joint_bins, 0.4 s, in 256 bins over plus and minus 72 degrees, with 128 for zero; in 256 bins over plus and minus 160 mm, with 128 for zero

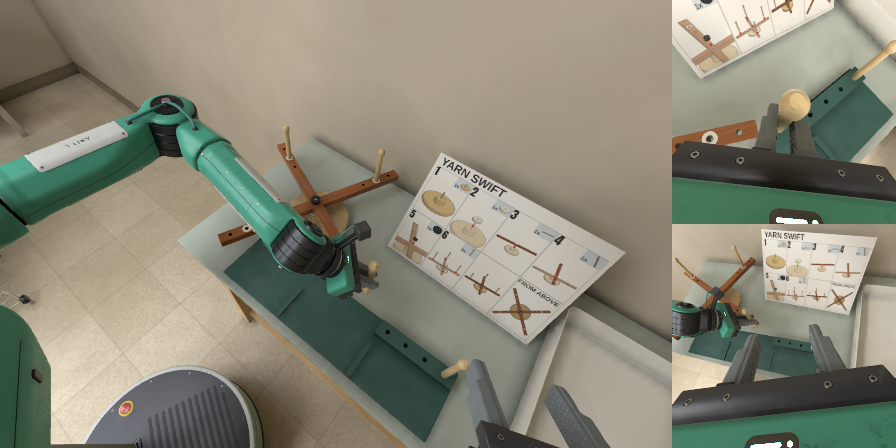R joints 70 36 -20 103 -104 99 3, 637 -229 492, 54 54 -64, 71 -70 0, 56. L joints 85 29 -94 101 -134 60 64, 691 22 178, 64 -26 -73, -38 -92 0, 14. Torso joints 605. Base. Camera 477 -186 779, 29 50 -82, 89 -45 4

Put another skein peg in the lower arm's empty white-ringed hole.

128 128 128 128 128 128 128 129 126 142 129 133 128 124 123 0 128 128 128 128
